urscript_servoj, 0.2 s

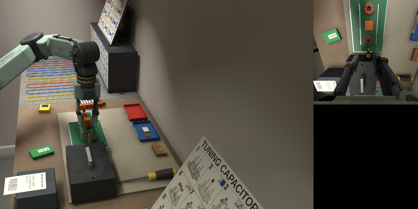R joints -56 103 70 121 -112 -99 21, 600 -50 158, 0 -1 -100, 100 -1 0, 36. Torso joints 618. Base. Camera 473 -1078 750, 31 84 -45, 95 -31 7
servoj([-0.9803, 1.8001, 1.2168, 2.1189, -1.9621, -1.7353, 0.3626])
rq_move(179)
set_torso([0.618])
set_base([0.000, 0.000, 0.0000])

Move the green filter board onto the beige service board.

servoj([-1.1151, 1.8149, 1.2304, 2.1105, -1.9647, -1.7260, 0.5072])
set_torso([0.616])
set_base([0.000, 0.000, 0.0001])
